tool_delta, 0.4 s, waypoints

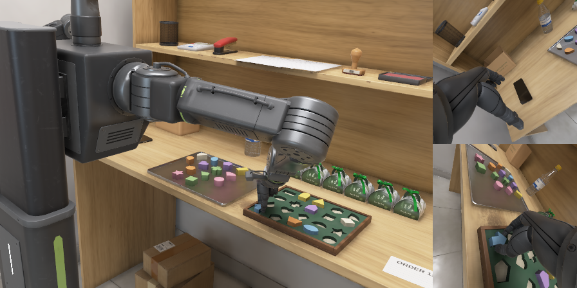R 152 522 996, -1 100 2, -10 -2 99, 10, tips 13 23 105, 13 56 106, 5 37 55, -9 35 49, -18 35 45. L -391 271 1424, 0 100 0, -66 0 -75, 81, tips 13 10 103, 18 -89 104, 3 -90 105, -11 -90 102, -24 -88 86. Base. Camera 552, 2 33 94, 100 -5 0

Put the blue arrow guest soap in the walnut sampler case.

R500500494502500500508t500493500i500506500m500500500r500500501l500500501 L500500500500500500500 B500500500
